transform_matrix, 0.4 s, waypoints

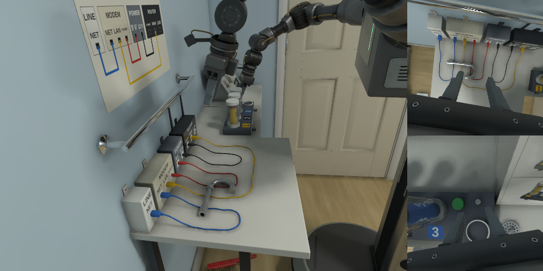R 634 -376 84, 33 15 -93, 41 -91 0, 41. L 515 301 313, 32 3 -95, 9 -100 0, 46. Camera 258 899 528, 39 -80 -45, -92 -39 -10
right matrix: 0.849 0.410 0.334 0.634 0.382 -0.912 0.147 -0.376 0.365 0.003 -0.931 0.084; gripper: 0.041
left matrix: 0.941 0.093 0.324 0.515 0.089 -0.996 0.028 0.301 0.325 0.003 -0.946 0.313; gripper: 0.046

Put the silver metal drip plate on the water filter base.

right matrix: 0.891 -0.306 0.336 0.615 -0.284 -0.952 -0.113 -0.433 0.355 0.005 -0.935 0.071; gripper: 0.038
left matrix: 0.942 0.094 0.324 0.516 0.089 -0.996 0.028 0.301 0.325 0.003 -0.946 0.313
